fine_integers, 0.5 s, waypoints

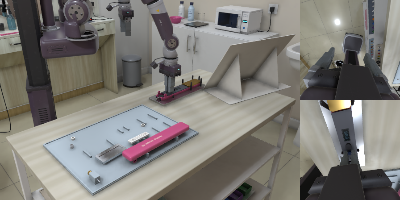R 425 -304 47, 0 0 -100, 38 -92 0, 11. L 333 108 235, 0 0 -100, 0 -100 0, 94. Base. Camera -70 -1414 572, 30 85 -43, 94 -34 0
42457,-30444,4738,-30781,-6148,26,1126,33299,10820,23545,-31411,1,29,9400,0,0,0

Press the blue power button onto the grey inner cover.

42273,-30419,3718,-30784,-6145,48,0,33240,10867,23567,-31404,1,16,9400,2,-2,1
